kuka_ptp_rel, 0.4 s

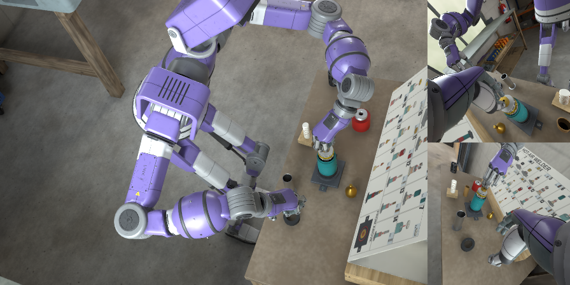R joints 4 68 18 127 82 -63 -19, 382 -293 183, 1 0 -100, 71 71 1, 58, tips 15 10 124, 24 84 126, 6 83 125, -10 40 66. L joints 97 20 -77 85 106 -78 -65, 434 -51 182, -1 -1 -100, 58 81 -2, 8, tips 15 -35 124, 24 -58 125, 6 -57 125, -10 -40 66. Torso joints 432. Base. Camera 709 -817 1527, -38 42 -82, 91 35 -23

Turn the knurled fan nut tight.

R: PTP_REL {A1 0.06, A2 0.06, A3 0.06, A4 0.03, A5 0.06, A6 -0.03, A7 0.06}
L: PTP_REL {A1 -1.38, A2 10.34, A3 -2.91, A4 21.84, A5 -28.93, A6 18.32, A7 57.32}
L: GRIP(5.1)
L: SET_thumb({thumb_x 0.3, thumb_y -0.6, thumb_z 0.7})
L: SET_index({index_x 0.9, index_y 0.2, index_z -0.2})
L: SET_middle({middle_x 0.0, middle_y -0.6, middle_z -0.2})
L: SET_ring({ring_x 0.0, ring_y 0.2, ring_z -0.2})
